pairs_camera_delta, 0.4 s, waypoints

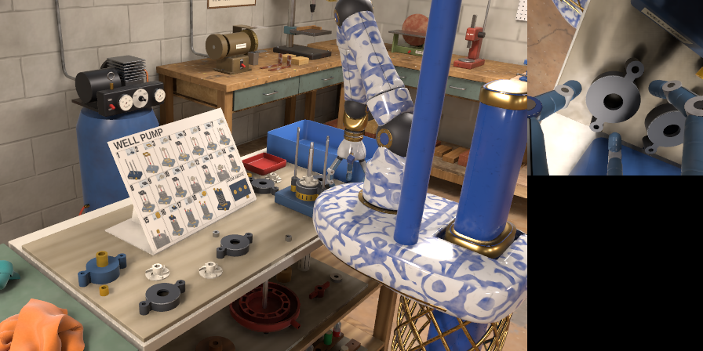R 267 24 1684, -4 92 40, -76 -29 59, 88, tips 0 -52 147, 45 26 147, -45 26 147. Base. Camera 737, 4 -92 -40

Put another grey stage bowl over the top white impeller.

position x=+1 y=+14 z=+7 rotation rx=+0.0 ry=+0.5 rz=+0.2 grip=-2 thumb thumb_x=+0 thumb_y=+3 thumb_z=+0 index index_x=-2 index_y=-1 index_z=+0 middle middle_x=+2 middle_y=-1 middle_z=+0 | base forward=+0 left=+0 turn_left=+0.0
